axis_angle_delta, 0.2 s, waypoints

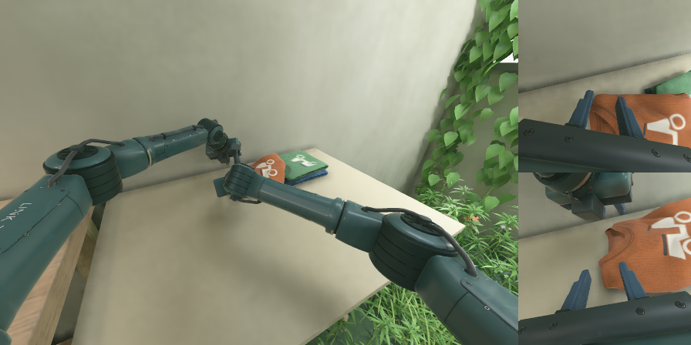R 609 209 57, 73 38 -56, 52 -85 11, 45. L 758 259 64, 66 -6 -75, 14 -97 19, 36. Base. Head 12 30. Camera 118 19 400, 85 18 -50, 21 -98 0

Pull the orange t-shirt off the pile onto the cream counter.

right position: 0.0 0.0 0.0
left position: 1.0 -0.6 -1.0; rotation: 0.79 0.01 -0.62 3.2
base: 0.0 0.0 0.0
head: -0.1 0.0
